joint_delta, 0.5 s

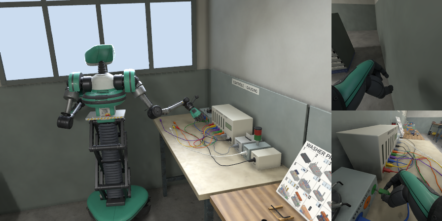R joints -13 27 56 84 -21 -88 128, 82 -783 57, 10 -57 -81, -99 -16 0, 3, tips 15 33 124, 16 57 125, 6 45 62, -10 43 56, -22 42 51. L joints -36 13 0 144 -37 -91 122, 282 364 100, 57 15 -81, 27 -96 2, 13, tips 15 -27 125, 15 -66 125, 6 -43 74, -10 -40 66, -22 -39 60. Torso joints 362. Base. Camera -2094 -369 850, 95 -4 -30, -6 -100 -5

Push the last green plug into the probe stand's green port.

R507510500482500507499497t503519493i503482493m500500500r500500500l500500500 L500500499500499499500501t500500500i500500500m500500500r500500500l500500500
